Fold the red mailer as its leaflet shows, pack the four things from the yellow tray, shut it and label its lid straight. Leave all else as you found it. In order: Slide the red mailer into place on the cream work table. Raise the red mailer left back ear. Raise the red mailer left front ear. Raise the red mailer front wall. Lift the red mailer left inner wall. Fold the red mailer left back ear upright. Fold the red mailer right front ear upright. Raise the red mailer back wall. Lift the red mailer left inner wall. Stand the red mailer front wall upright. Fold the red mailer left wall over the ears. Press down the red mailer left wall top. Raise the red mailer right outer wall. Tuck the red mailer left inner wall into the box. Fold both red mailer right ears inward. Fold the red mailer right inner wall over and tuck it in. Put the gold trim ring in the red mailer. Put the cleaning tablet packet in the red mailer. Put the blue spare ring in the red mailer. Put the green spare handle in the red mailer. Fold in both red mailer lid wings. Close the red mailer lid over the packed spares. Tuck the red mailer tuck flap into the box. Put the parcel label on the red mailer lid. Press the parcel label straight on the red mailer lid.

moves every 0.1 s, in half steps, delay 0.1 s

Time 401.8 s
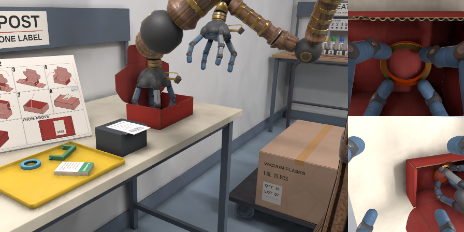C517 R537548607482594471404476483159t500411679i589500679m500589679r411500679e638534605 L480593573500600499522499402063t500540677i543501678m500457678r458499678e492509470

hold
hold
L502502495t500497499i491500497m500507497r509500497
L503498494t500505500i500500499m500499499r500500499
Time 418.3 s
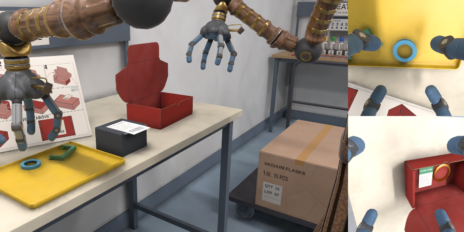C517 R536548607482594471404476483159t500411679i589500679m500589679r411500679e638534606 L400577465500600500522500402103t500561679i562500679m500438679r438500679e486490407

L502500499t500498500i497500499m500503500r502500500
L504512500500502500500t500492500i491500499m500508500r508500500
L508524498500504500500t500489500i488500500m500512500r512500500
L508530498498504501500t500489500i488500500m500512500r512500500
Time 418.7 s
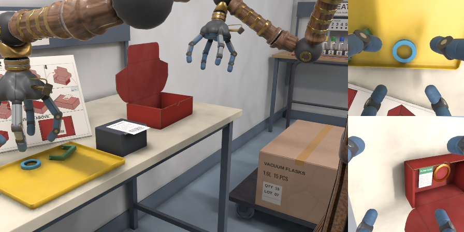C517 R536548606482594471404476483159t500411679i589500679m500589679r411500679e638534606 L400579465500600500521500402098t500559679i559500679m500441679r440500679e486491407

L508530498499504503500t500499500i499500500m500501500r501500500
L509530500501504502500t500496499i494500499m500506499r505500499
L508528498500504500500t500498500i498500500m500502500r502500500
L504524500t500496500i496500500m500505500r504500500
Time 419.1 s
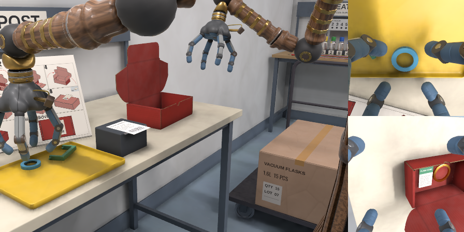C517 R536548607482594471404476483159t500411679i589500679m500589679r411500679e638534606 L401586465500600500518500402081t500551678i551500679m500449679r449500678e487494408

L504522500t500501500i500500501m500500501r499500500
L504522500t500498500i495500499m500505499r505500499
L504520500t500499500i498500500m500501500r501500500
L503520501t500499500i497500499m500503499r502500500e494500515
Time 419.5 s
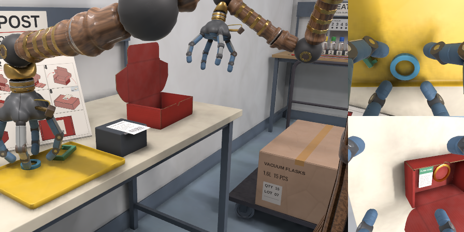C517 R536548607482594471404476483159t500411679i589500679m500589679r411500679e638534606 L402592464500600500517500401075t500548678i547500679m500453679r452500678e488496410

L503516501t500496499i493500498m500507498r506500499
L503508501t500500501i499500500m500501500r500500501
Lt500497499i496500499m500504499r504500499
Lt500501501i504500501m500495501r497500501
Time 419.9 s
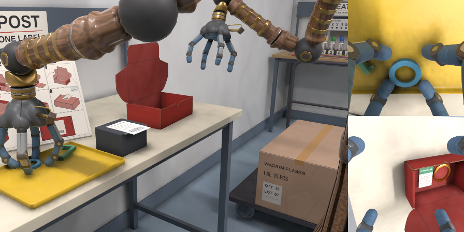C517 R536548607482594471404476483159t500411679i589500679m500589679r411500679e638534606 L402595464500600500517500401066t500545678i541500677m500459677r457500678e488497412

Li504500501m500496501r497500501
Lt500500501i500500501m500499501r500500501
Lt500496501i498500501m500502501r503500501
Li497500501m500503501
Lt500495500i496500500m500504500r505500500
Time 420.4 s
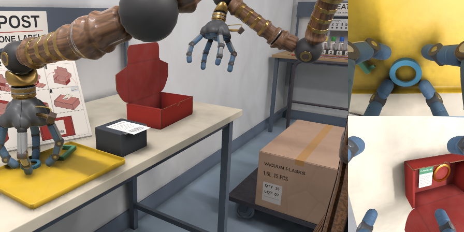C517 R537548607482594471404476483159t500411679i589500679m500589679r411500679e638534606 L402595464500600500517500401067t500544679i543500678m500457678r456500679e488497412

Lt500494500i495500500m500504500r505500500
Lt500494500i495500500m500505500r505500500
Lt500495500i496500500r505500500
Lt500494500i495500500m500504500r505500500
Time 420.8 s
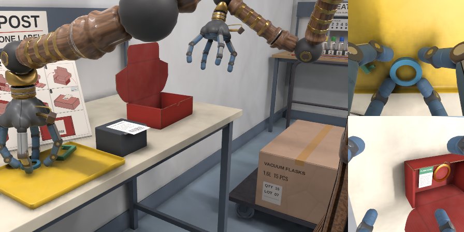C517 R536548607482594471404476483159t500411679i589500679m500589679r411500679e638534606 L402595464500600499517499401056t500537679i538500679m500461679r461500679e488497412

Lt500494500i495500500m500499500r500499500
Lt500495500r499499500
Lt500494500i495500500
Lt500495500i495500500
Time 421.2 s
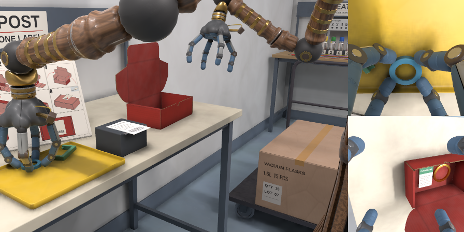C517 R536548607482594471404476483159t500411679i589500679m500589679r411500679e638534606 L401595464500600500517500401049t500530679i533500679m501462679r463500679e488497411

L503502501t500497500i495500500
Lt500500499i495500500
Lt500498499i499500499m499502499r502500499
Lt500494498i495500498m500506498r507500498
Lt500493498i494499497m500508498r509500497
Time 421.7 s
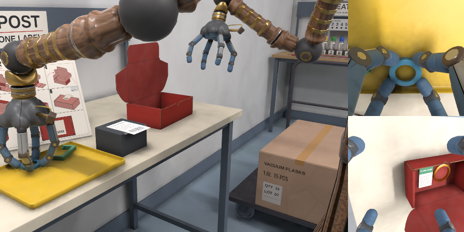C517 R537548607482594471404476483159t500411679i589500679m500589679r411500679e638534606 L402595464500600499517499401047t500527679i528500679m500461679r462500679e487496412

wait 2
L503498501i495500498
L503496501
L503492501
L503486501
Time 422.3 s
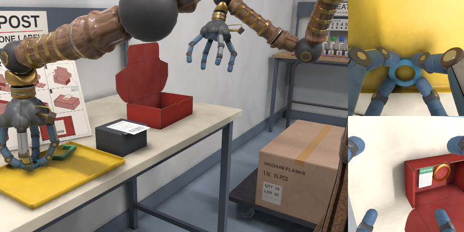C517 R536548607482594471404476483159t500411679i589500679m500589679r411500679e638534606 L401595464500600500517500401044t500525679i527500678m501461679r464500679e488497412

L504482500m499508497r507499498
L504476500
L503464501
L502452499
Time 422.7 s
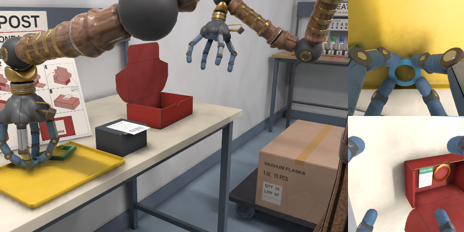C517 R536548607482594471404476483159t500411679i589500679m500589679r411500679e638534606 L402592464500600500517500401044t500525679i526500678m501461679r464500679e488496410

L503436501
L503428501e490472485
L503450501e489476492
hold
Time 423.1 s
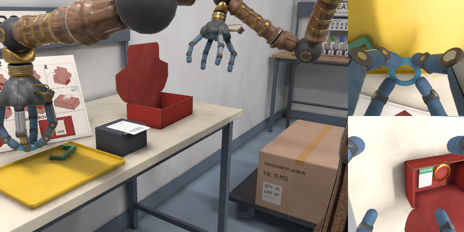C517 R536548606482594471404476483159t500411679i589500679m500589679r411500679e638534606 L401579464499600500517500401044t500525679i526500678m501461679r464500679e487492406

Li497498499m498508497r507499497
hold
hold
hold
